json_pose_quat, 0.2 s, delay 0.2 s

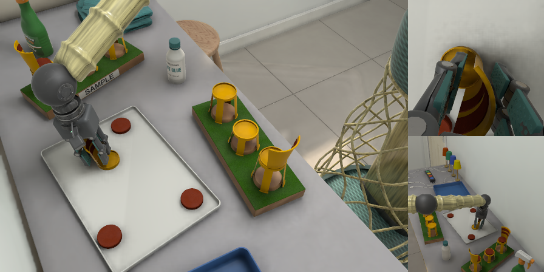R 946 -204 36, -14 6 -99, 89 -42 -15, 34. Base. Camera 941 434 797, -26 -58 -77, -91 41 0
{"arm": {"position": [0.946, -0.204, 0.036], "rotation": [0.064, -0.842, -0.534, 0.042], "gripper": 0.034}, "base": [0.000, 0.000, 0.000]}

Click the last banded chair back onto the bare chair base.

{"arm": {"position": [0.945, -0.204, 0.032], "rotation": [0.064, -0.842, -0.534, 0.041]}}
